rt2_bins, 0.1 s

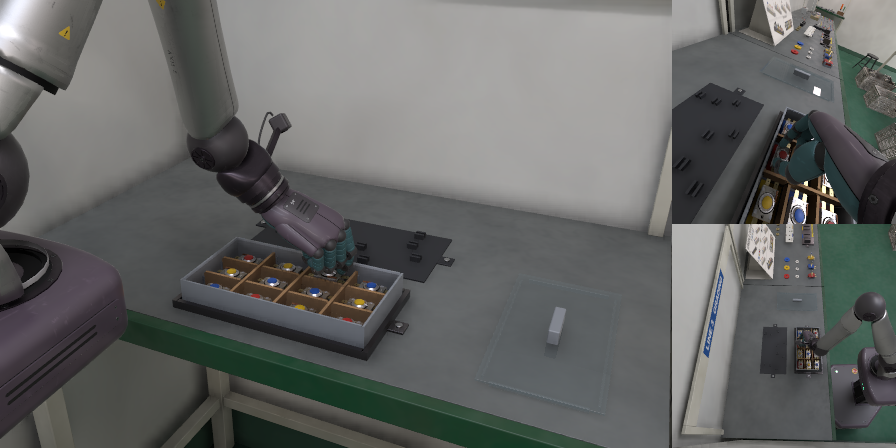R 438 -198 43, 34 -2 -94, -7 -100 0, 9, tips 15 31 124, 15 65 125, 7 44 65, -10 42 58, -21 41 53. Camera -325 -510 501, 84 33 -43, 37 -93 0

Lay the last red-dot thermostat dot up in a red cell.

0 128 128 128 128 128 128 219 128 126 128 128 130 128 128 129 131 128 128 131 128 128 131
